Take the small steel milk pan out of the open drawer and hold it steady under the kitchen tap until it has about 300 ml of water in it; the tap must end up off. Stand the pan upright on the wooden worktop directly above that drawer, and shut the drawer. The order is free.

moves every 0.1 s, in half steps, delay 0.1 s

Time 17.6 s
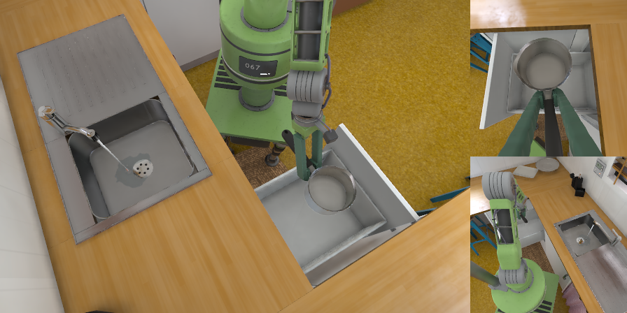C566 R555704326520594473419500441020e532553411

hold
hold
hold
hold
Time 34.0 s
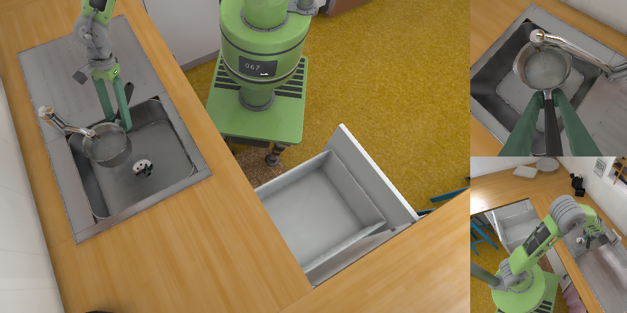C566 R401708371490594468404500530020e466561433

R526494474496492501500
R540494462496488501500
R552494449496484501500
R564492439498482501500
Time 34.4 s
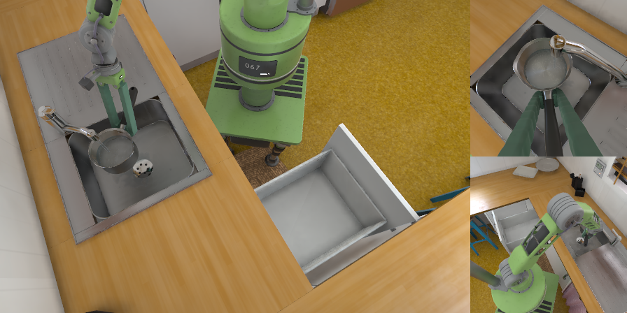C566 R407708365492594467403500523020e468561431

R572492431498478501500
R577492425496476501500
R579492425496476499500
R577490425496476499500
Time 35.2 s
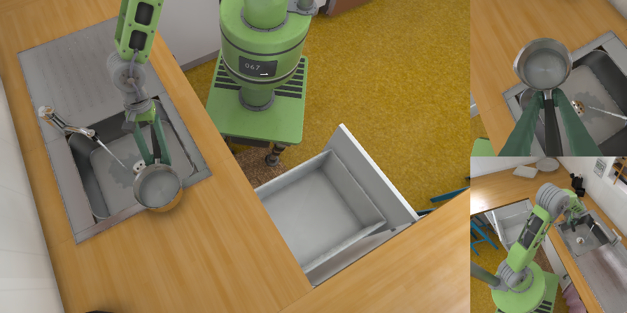C566 R440707333503594467401500489020e481562416

R577492425494476500500
R577492425496476499500
R577494425496476499500
R577492423495478497500
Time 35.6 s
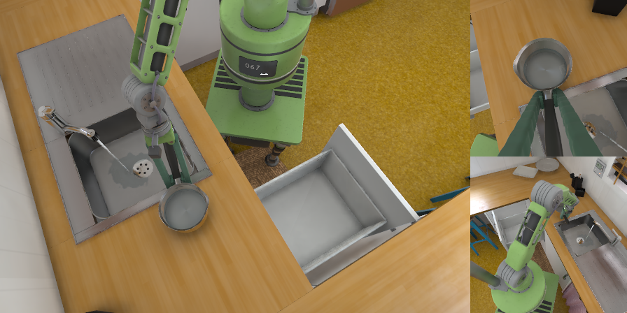C566 R459706314510594469405499468020e488567405

R579492425495478497500
R577492425495478497500
R572494431494478500500
R564494437494480500500
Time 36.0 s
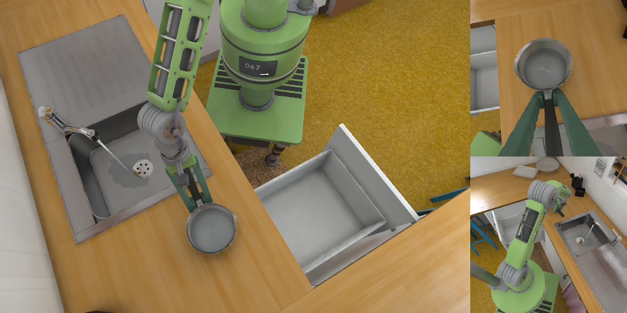C566 R474706300515594471411500454020e493572397

R554498448495484497500
R542504458495490497500
R529512467495494497500
R518516476495496497500
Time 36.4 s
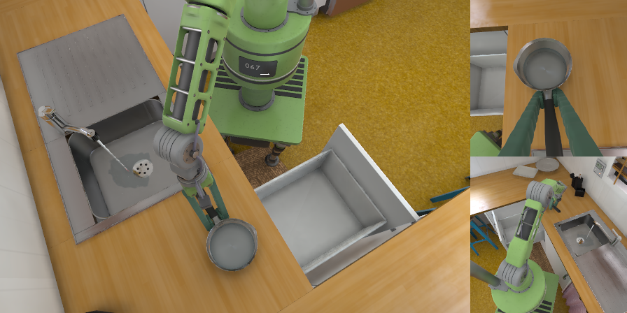C566 R485707289518594472416499445020e497578390

R512522484
R508524485
R508520492498500499500
R504512493
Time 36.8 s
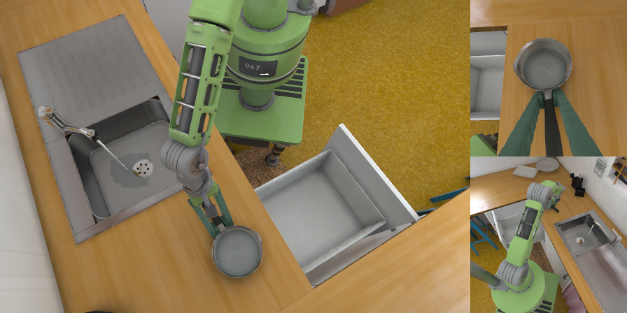C566 R488713285519594472417499444020e498583386

hold
hold
hold
R500504500502500499538
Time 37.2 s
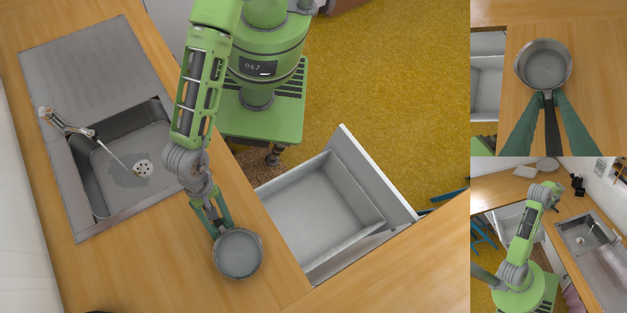C566 R488714284519594471417500444020e498585385

hold
hold
hold
hold
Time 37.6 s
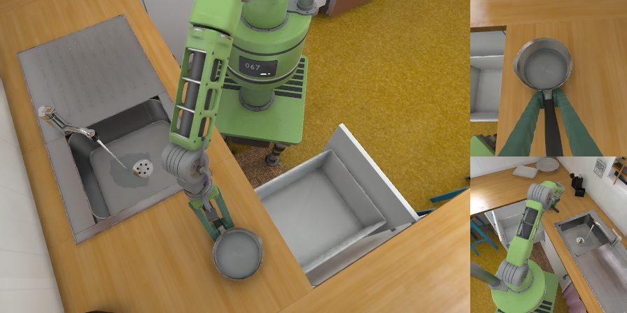C566 R488714284519594472417500444021e498585385

hold
hold
hold
hold
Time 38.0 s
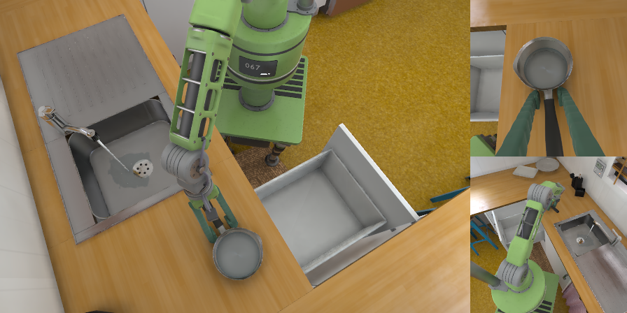C566 R488715284519594472417500444051e498586385

hold
hold
hold
hold
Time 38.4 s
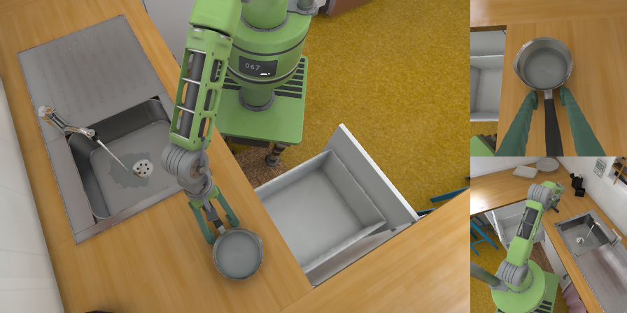C566 R488715284519594472417500444058e498586385

hold
hold
hold
R497490505
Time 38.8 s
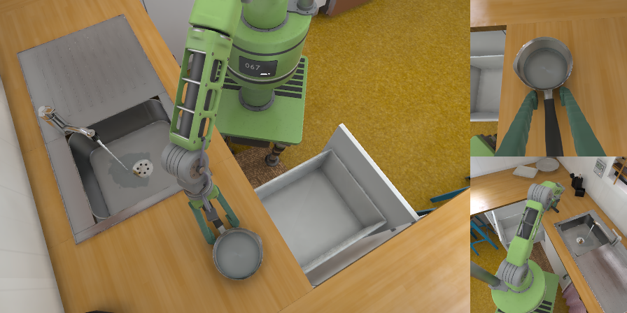C566 R488715284519594472417500444058e498586385

R494476508
R490452515
R485432521
R478412527498500501500
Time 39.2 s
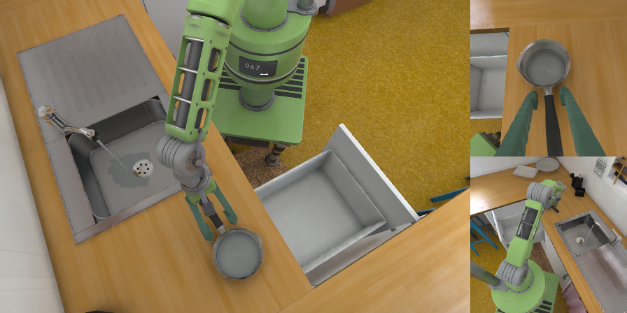C566 R486707287519594472417500444058e498582388

R470406535498502499500
R449418543497510497500
R428438548496516493500
R417454551494520491500
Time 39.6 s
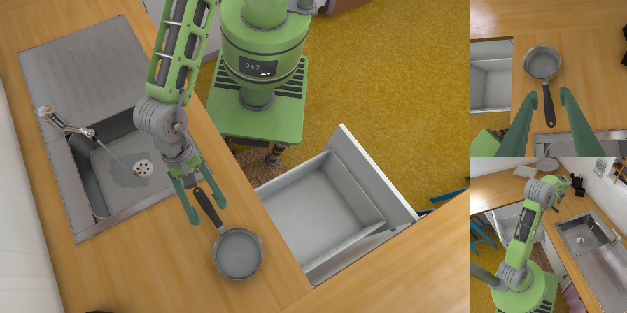C566 R477689295519593468414499448058e496569399

R410462551492522492500
R408468552492524494500
R406472552490524494460
R407474554490526494460
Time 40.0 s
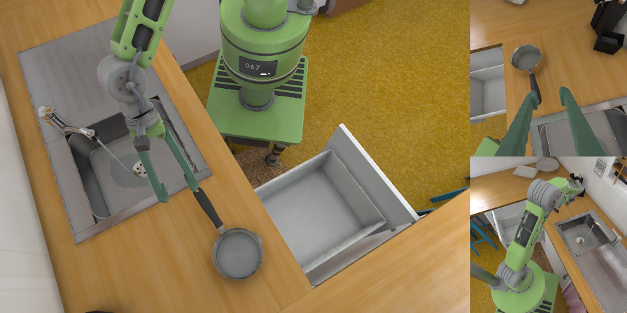C566 R455680308518588457406502466058e488560414

R407474554490526494460
R407478554490526494500
R405482555489528497460
R405482555489528499460
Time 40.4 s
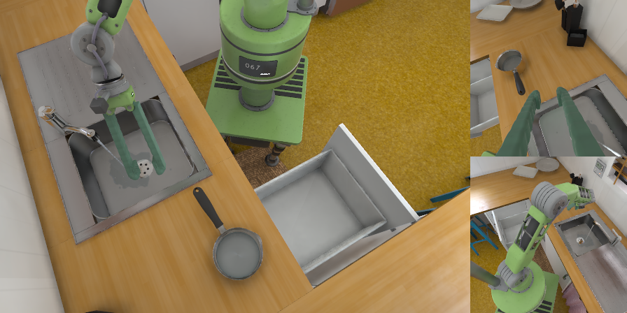C566 R437675319513584447402504483040e483557422

R405482555489528499465
R403484555490528501500
R403484555488528501500
R405482557488526503500
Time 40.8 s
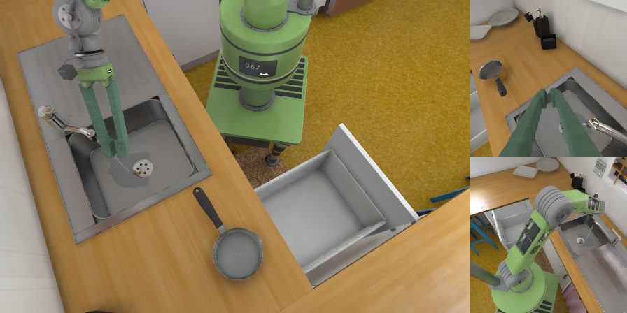C566 R416671331501579438400504503004e479554431

R405484557490526503500
R405484555491526505500
R403482555491526505500
R403482555491526506500
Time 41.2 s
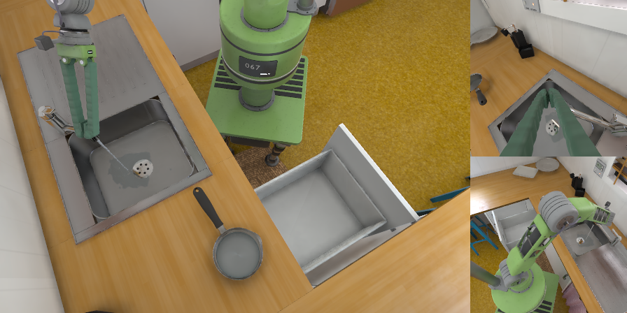C566 R396668344487573433403503522000e475553439

R403484555491526506500
R405484555491524506500
R405484555494522508500
R411488553494522508500
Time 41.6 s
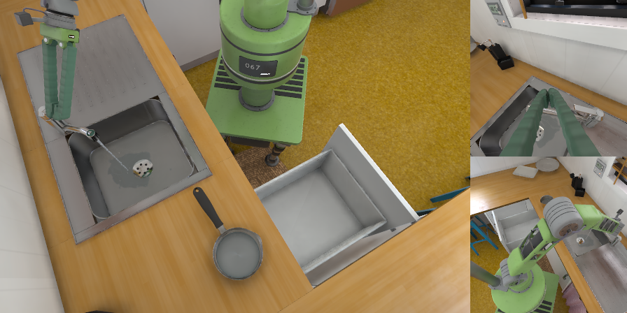C566 R375664356473568432408502539000e471554445

R423498546495518505500
R448522531497512505500
R471544514499508502500
R493548504
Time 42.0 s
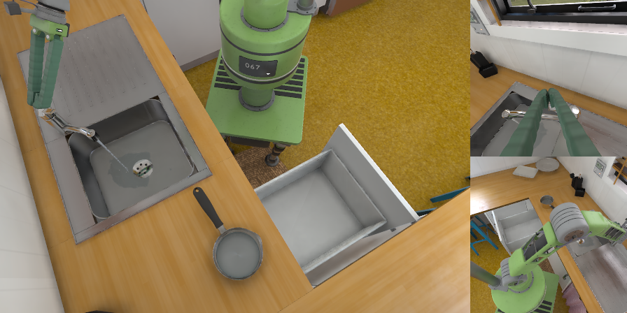C566 R360666365463565433413500549000e466557448

R504538499
R509528495
R512530492
R514534492
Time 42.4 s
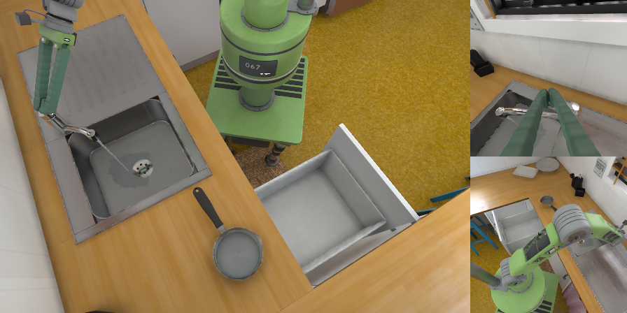C566 R361673364462564433413500550000e463559446

R512532492
R512530492
R511528493
R509526494
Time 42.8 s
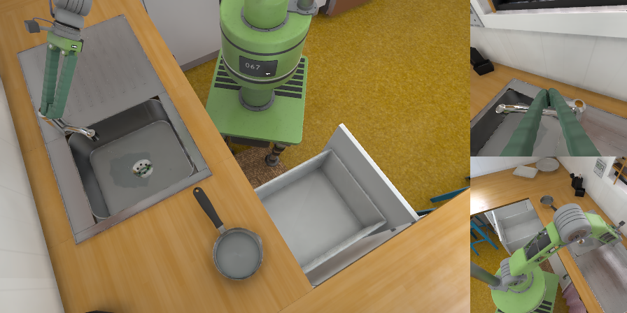C566 R363676363461564433413500550000e462560445

hold
hold
R509512494
R511494493
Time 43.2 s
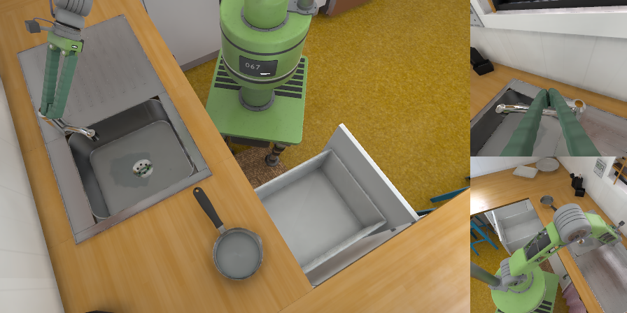C566 R363676363461564433414500550000e462560445

R519458493
R530428496499502498500
R562448500502506493500
R593488498503508489500
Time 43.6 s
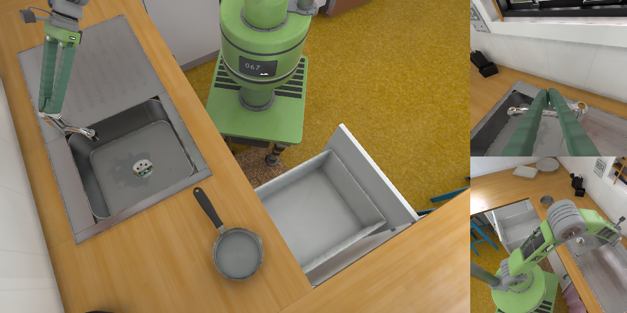C566 R369667363462565434414501551000e468555446

R609510496505510486500
R612516499505510486500
R612516499507508486500
R609518498507508486500
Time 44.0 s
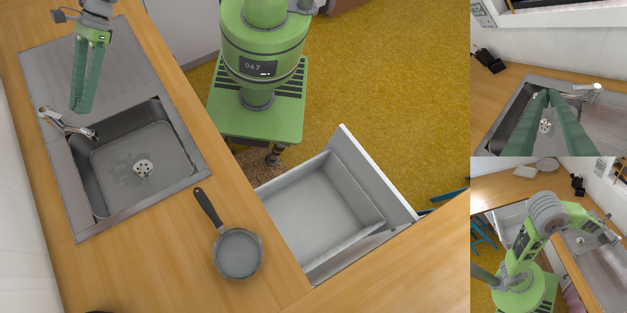C566 R392669362463570439419507558000e483546447

R609520498507508486500
R612520499507506488500
R612520499505506488500
R612520499506506490500
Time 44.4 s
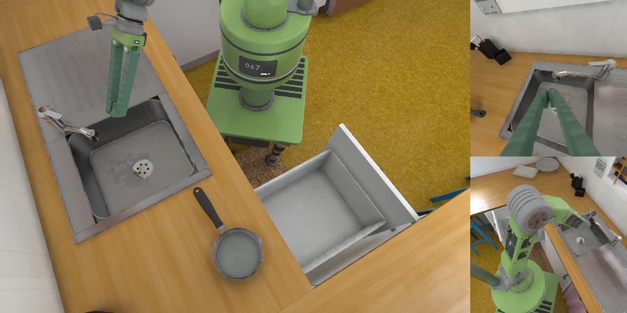C566 R416672361465576445423511563000e496541448

R612520499508504490500
R611520497508504492500
R610522499506504492500
R610524501507502494500
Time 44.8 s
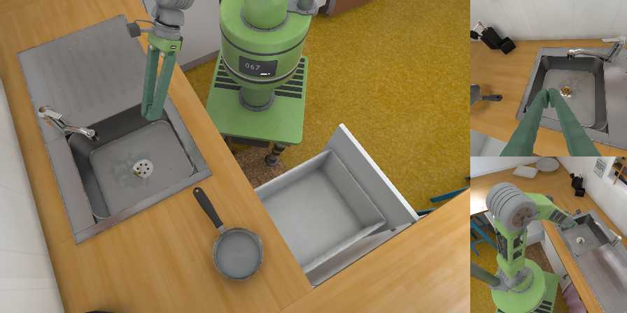C566 R440675360467580450427512568000e508538451

R610524501507500494500
R610526501507498494500
R611526503507498496500
R611526503508498498500
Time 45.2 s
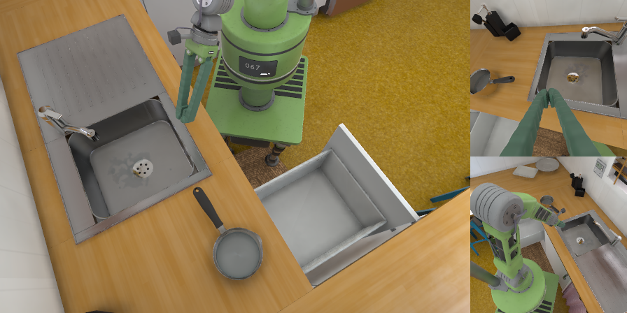C566 R464679361469583455428510569000e517536453

R611526503508496498500
R609526504508494498500
R607524506506492500500
R610526508506490500500
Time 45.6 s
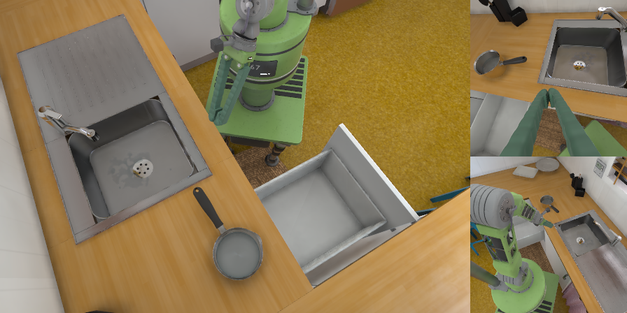C566 R491684361468585459426505567000e524536452

R611526505506490500500
R609524506507490502500
R609524506505490505500
R610524508503488505500
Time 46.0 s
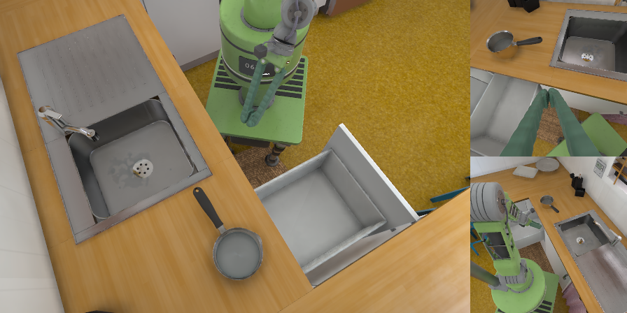C566 R512688362468586460422500563000e529536449

R609524506503488505500
R608524508502488508500
R608526508500488508500
R610524508500490508500
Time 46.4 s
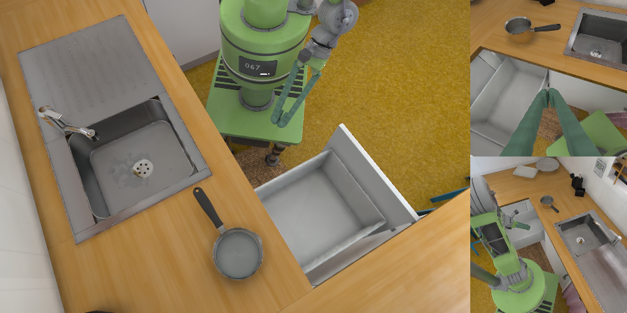C566 R535693364464584458418493556000e541539441

R608524510498490507500
R608524510496490507500
R608524510493492506500
R608524508491494505500
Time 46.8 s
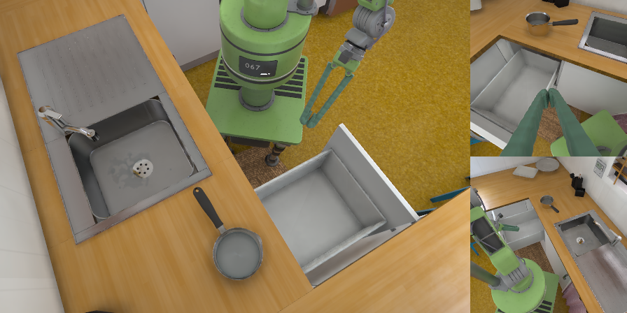C566 R559698366461579453415488551000e558545436

R608524508489494505500
R608524510488494503500
R608524510487496499500
R606522511487498497500
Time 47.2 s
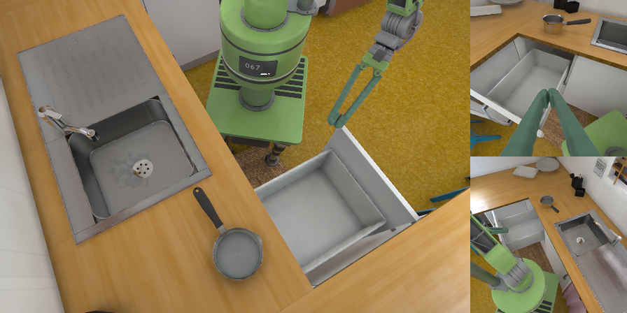C566 R583703368459573445414488549000e578555436

R606524511485498498500
R605526513484500496500
R600528517486500493500
R588528520490498494500
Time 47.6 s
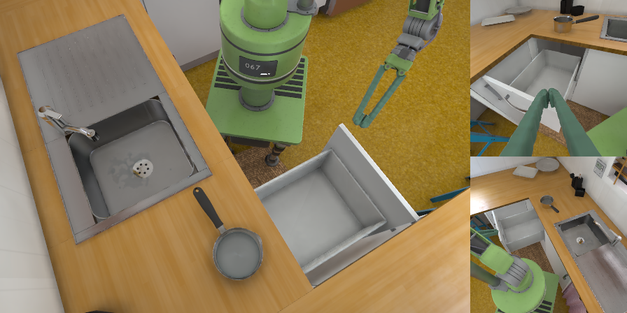C566 R606709371460567437414495550000e596567440

R562522516493498496500
R540516510495498497500
R518508504
R504502501499498498500
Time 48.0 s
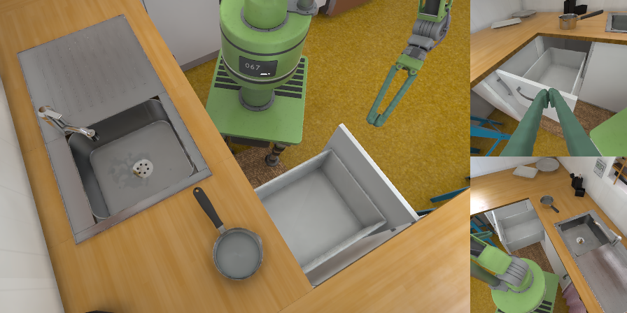C566 R618713374461564434413499550000e605576443

hold
hold
R502512499
R502528499
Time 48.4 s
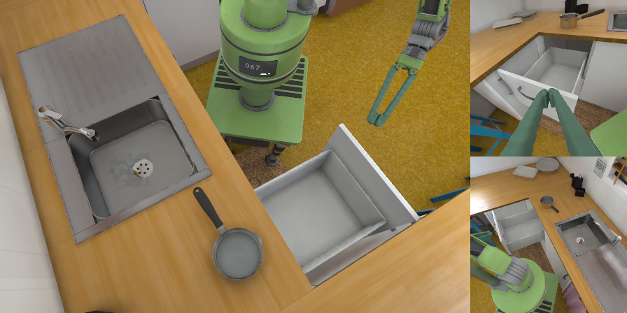C566 R619713374462564433413500549000e605576444

R501550498
R503572497
R503590497
R503594497
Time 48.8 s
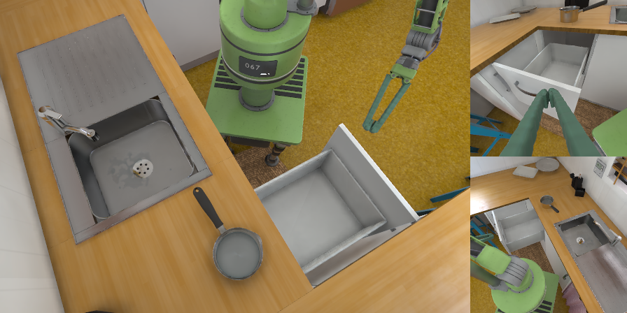C566 R619726373461564434413500550000e611584442

R487576491
R470548481
R456522475
R449508472
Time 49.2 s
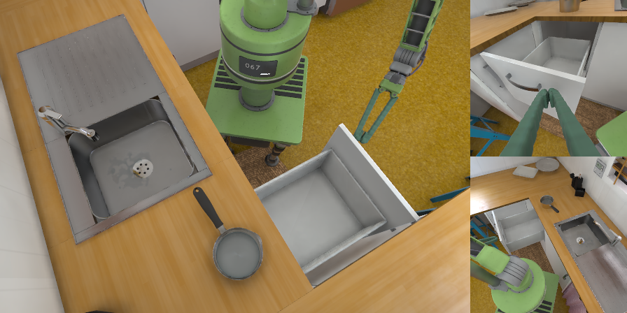C566 R614741370462564433413500550000e615597436

R439500467
R425502458500504500500
R413504453
R410504452500504500500
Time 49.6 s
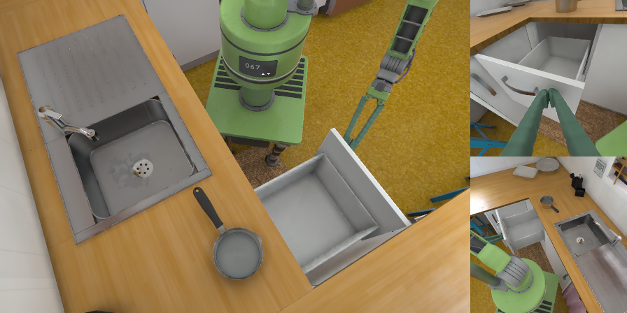C566 R601741363462564434414500551000e612595430

R408504452500504500500
R406504451501506502500
R406504451
R408504450500504500500
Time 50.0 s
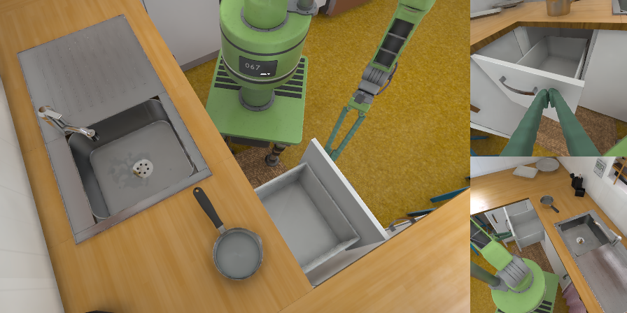C566 R582742352460565435415500553000e604593417

R408504450498504501500
R408504450498504501500
R408504452500504500500
R408502450501504502500
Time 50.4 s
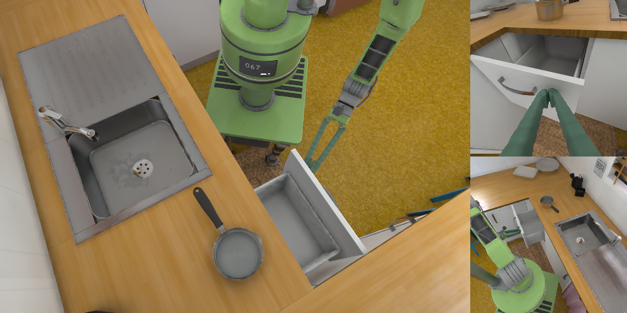C566 R563743342459565436416501555000e592593403

R408504450499506502500
R408504452
R408506452500504500500
R408506450500506500500
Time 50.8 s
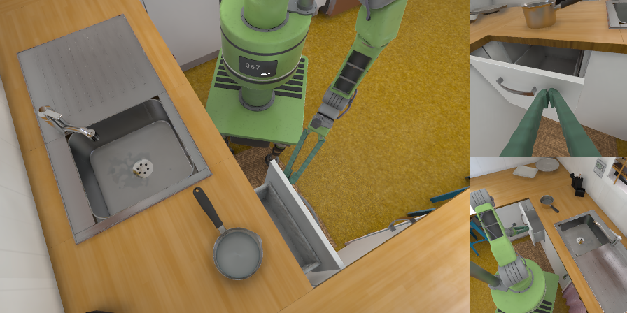C566 R543743332457564437418500557000e577593391

R413506453
R420504455501506502500
R434504464
R451504474
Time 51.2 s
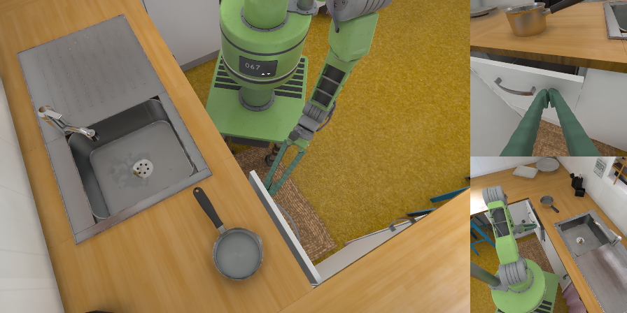C566 R525744322455565438419500559000e561594383

R463500479
R466500480
R470500481
R478500487
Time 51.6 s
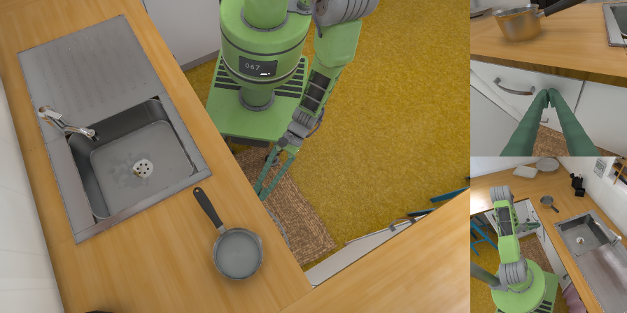C566 R517744318454565439420500560000e553595379

R488498493
hold
hold
hold
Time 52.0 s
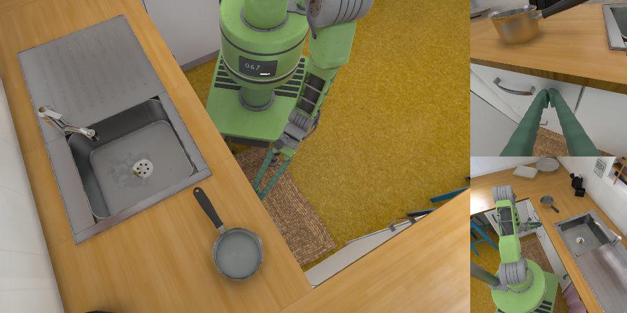C566 R515744317454564439420500560000e550595378

R507496504
R518492512500500500540
R530482521500500500540
R540470526500500500540
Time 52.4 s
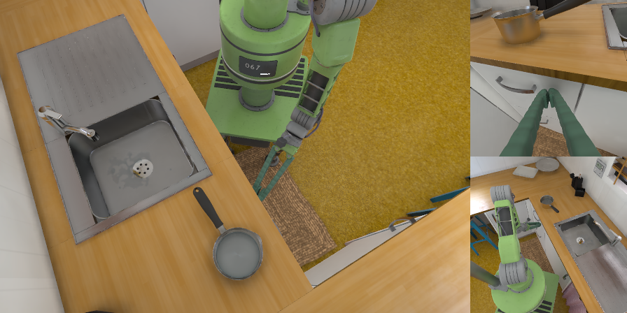C566 R517743319454564439420500560000e552594379

R549454535500500500540
R551438536500500500540
R549428535500502500540
R543424530500502500540
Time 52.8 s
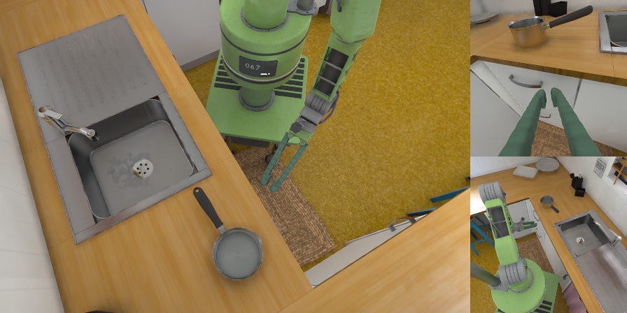C566 R528731326455564438420500559017e560585387

R538432525502500499540
R530444519502500499540
R518464512501502502537
R512478507
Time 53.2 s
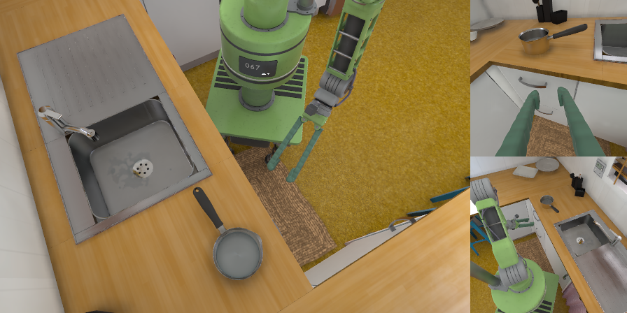C566 R536718331455565439420501560053e563571400

R505490503500500500500
hold
hold
hold
